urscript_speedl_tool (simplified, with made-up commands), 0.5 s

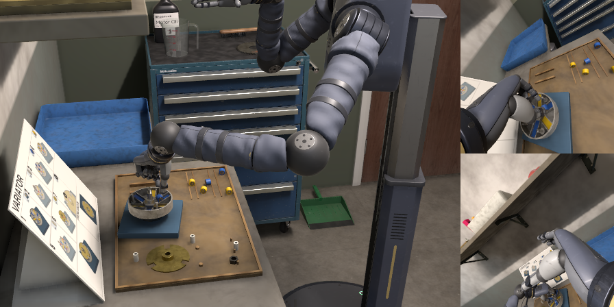R -36 350 1509, -32 11 -94, -94 -19 30, 96, tips 15 -12 123, 21 106 124, 4 106 125, -13 107 122, -28 104 102. L -179 760 1255, 0 100 6, 49 5 -87, 7, tips 15 -31 125, 16 -62 125, 6 -44 72, -10 -40 64, -21 -39 58. Camera 1769, 0 47 88, 100 0 0

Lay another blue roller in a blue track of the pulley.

right: speedl(in_tool([0.000, 0.000, 0.000, 0.00, 0.00, 0.00]), a=5)
right: rq_move(0)
right: set_thumb([0.000, 0.000, 0.000])
right: set_index([0.000, 0.000, 0.000])
right: set_middle([0.000, 0.000, 0.000])
right: set_ring([0.000, 0.000, 0.000])
right: set_little([0.000, 0.000, 0.000])
left: speedl(in_tool([0.162, -0.082, -0.007, 0.02, -0.29, 0.32]), a=5)
left: rq_move(238)
left: set_thumb([0.000, 0.000, 0.000])
left: set_index([0.000, 0.000, 0.000])
left: set_middle([0.000, 0.000, 0.005])
left: set_ring([0.000, 0.000, 0.004])
left: set_little([0.000, 0.000, 0.002])
